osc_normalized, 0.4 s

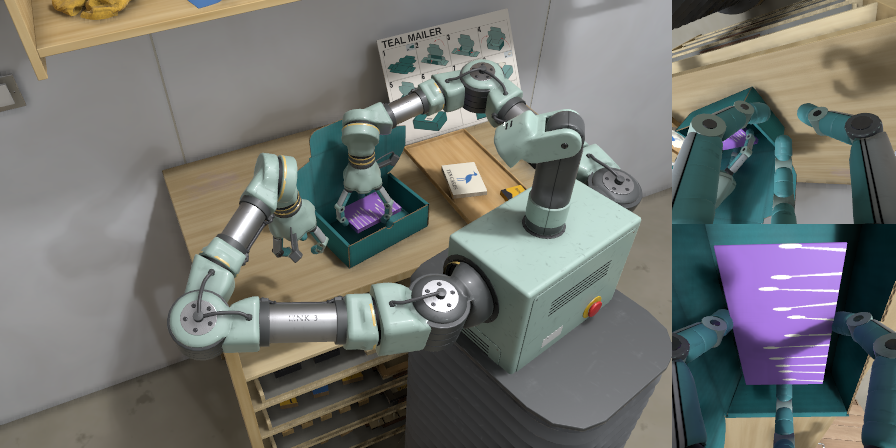R 489 27 69, 0 0 -100, -84 54 0, 92, tips 0 -57 147, 46 27 147, -45 26 147. L 390 253 174, 14 -24 -96, 0 97 -25, 31, tips 0 23 147, 20 -12 147, -20 -12 147. Base. Camera -399 680 1061, 61 -40 -68, -58 -81 -5

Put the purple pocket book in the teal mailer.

[0.000, -0.007, -0.213, 0.000, 0.000, 0.000, -0.09, 0.000, 0.000, 0.000, 0.000, 0.000, 0.000, 0.000, 0.000, 0.000, 0.000, -0.002, 0.001, 0.000, 0.000, 0.000, 0.57, 0.000, 0.000, 0.000, 0.000, 0.000, 0.000, 0.000, 0.000, 0.000, 0.000, 0.000, 0.000]
